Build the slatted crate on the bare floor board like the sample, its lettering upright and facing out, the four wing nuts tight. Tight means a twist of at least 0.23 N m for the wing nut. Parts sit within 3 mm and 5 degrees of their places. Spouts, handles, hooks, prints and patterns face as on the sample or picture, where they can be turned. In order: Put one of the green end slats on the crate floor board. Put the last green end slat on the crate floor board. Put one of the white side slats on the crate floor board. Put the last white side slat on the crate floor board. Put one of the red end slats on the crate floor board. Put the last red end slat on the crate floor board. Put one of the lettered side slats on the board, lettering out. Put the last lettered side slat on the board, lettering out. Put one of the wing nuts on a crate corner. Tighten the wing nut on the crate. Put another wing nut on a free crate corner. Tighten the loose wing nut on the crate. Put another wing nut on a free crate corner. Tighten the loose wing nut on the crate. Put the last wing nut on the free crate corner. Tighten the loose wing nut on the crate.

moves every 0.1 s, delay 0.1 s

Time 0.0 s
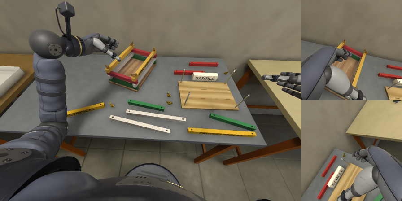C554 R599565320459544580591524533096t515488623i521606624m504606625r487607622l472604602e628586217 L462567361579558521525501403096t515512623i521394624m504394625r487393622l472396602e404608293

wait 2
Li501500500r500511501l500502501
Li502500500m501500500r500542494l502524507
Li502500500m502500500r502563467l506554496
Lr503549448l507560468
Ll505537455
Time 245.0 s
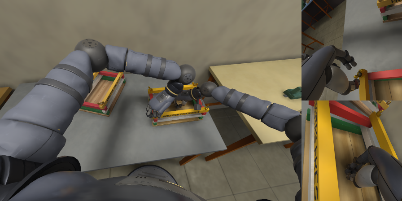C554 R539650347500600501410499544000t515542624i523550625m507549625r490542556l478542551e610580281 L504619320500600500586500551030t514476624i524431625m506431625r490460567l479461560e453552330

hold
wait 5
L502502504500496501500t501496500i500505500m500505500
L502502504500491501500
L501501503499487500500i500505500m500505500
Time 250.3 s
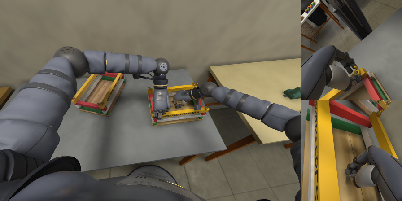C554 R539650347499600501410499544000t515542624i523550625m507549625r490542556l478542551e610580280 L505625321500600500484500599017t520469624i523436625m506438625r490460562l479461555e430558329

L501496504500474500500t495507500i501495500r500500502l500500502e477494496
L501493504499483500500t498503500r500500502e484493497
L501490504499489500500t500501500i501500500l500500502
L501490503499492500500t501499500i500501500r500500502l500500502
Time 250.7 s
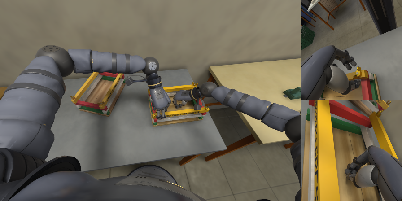C554 R539650347500600501410499544000t515542624i523550625m507549625r490542556l478542551e610580280 L505622321500600500452500588031t514477624i524430625m506431625r490460565l479461558e422555327

L501493503500496500500
hold
hold
hold
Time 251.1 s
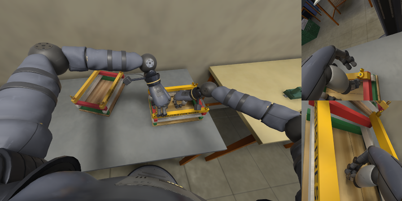C554 R539650347500600501410499544000t515542624i523550625m507549625r490542556l478542551e610580280 L505619321500600500447500585030t515476624i524431625m506431625r490460566l478461560e421554327

R502503499499500499500t501510496i499496498m499497498r500501500l500500501 L499500502498499499500t500508500i500491500m500492500
R502486498500500500500t500499499i500505500m500506500r500499502l501498502 L495497500497497498500t500517500i500483500m500483500
R503468494502504503500t500486501i502515501m501516501r500499505l501499504 L489492496495493497500t500519500i500482500m500482500
R505454486504508506500t500482501i502516500m501519500r500498509l500498504e525478480 L484486490494490496500
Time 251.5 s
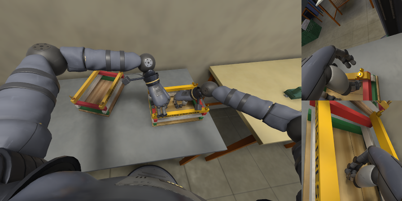C554 R539646345499600501410499544000t515542623i523553625m507553624r490542558l478541552e613577276 L503618320502600497445503583053t515487625i524418626m506418625r490460566l478461560e416554324

R508450477505511508500t500485501i500514500m499514500r500499507l500499503 L480483485493489494500
R510449474505512509500t500498500i499502500m499501500 L478482485492488493500
R511451474506513510500t500494500i499506500m499505500l500500502 L478482487491487492500
R511452475507514510500t500486500i500513500m500513500r500500501 L478483488491487492500
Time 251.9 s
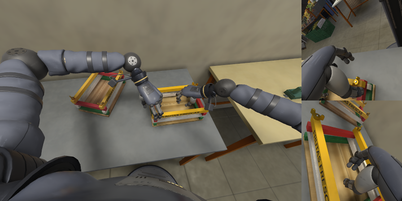C554 R543625337488599510420485558024t515527624i524567625m506567625r490540565l478540556e626568262 L495611315512598487432518571070t515496624i524411625m506411625r490460566l478461560e399555317

R511455474507513509500t500478500i500522500m500522500l500500502 L479484488492488492500
R509459475506512508500t500483500 L481486488494490493500
R507470482504509506500l501500501 L487489491496493495500e477499480
R505481490503506504500l501500501 L492494495497495497500e486497487
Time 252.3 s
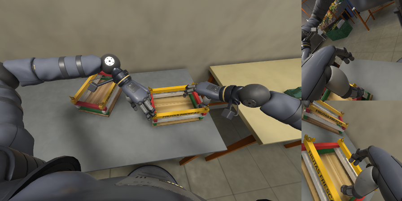C554 R547606327479595523435469569067t515506624i524588626m506588625r490540566l478540558e633563246 L487604309526595481424532557070t515496624i524411625m506411625r490460566l478461560e386556306

R503492496
hold
hold
hold
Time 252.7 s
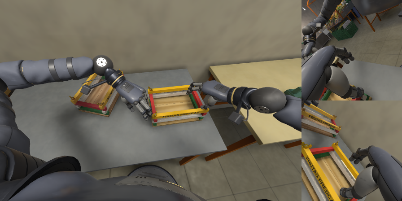C554 R547603325478594525438466571070t515504624i524589625m506589625r490540566l479540559e633562243 L486603308528594480423535554070t515496624i524411625m506411625r490460566l478461560e384556304

hold
hold
R499500500 L500500499
R499500499 L499499497
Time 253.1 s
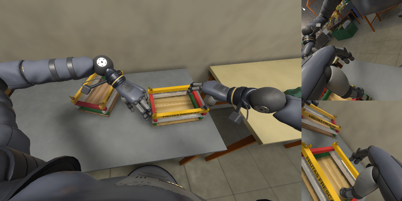C554 R547603325478594525438466571070t515504624i524589625m506589625r490540566l479540559e633562243 L486603308528594480423534554070t515496624i524411625m506411625r490460566l478461560e384556304

R499499498
hold
R500500499
L500500500
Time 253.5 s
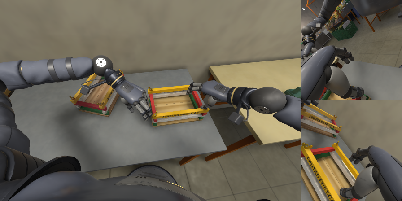C554 R547602324478594525438466571070t515504624i524589625m506589625r490540566l479540559e634562243 L486603308528594480423534554070t515496624i524411625m506411625r490460566l478461560e384555304

hold
hold
hold
hold
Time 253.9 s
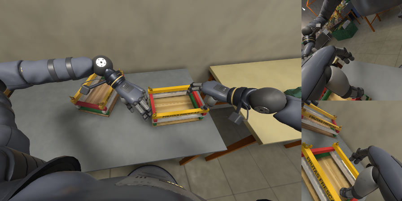C554 R547602324478594525438466571070t515504624i524589625m506589625r490540566l479540559e634562243 L486603308528594480423534554070t515496624i524411625m506411625r490460566l478461560e384555304

hold
hold
hold
hold
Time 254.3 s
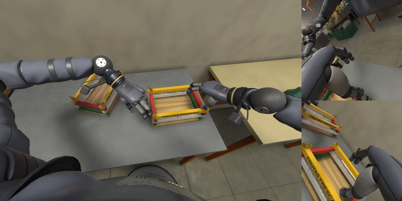C554 R547602324478594525438466571070t515504624i524589625m506589625r490540566l479540559e634562243 L485603308528594480423534554070t515496624i524411625m506411625r490460566l478461560e384555304

done
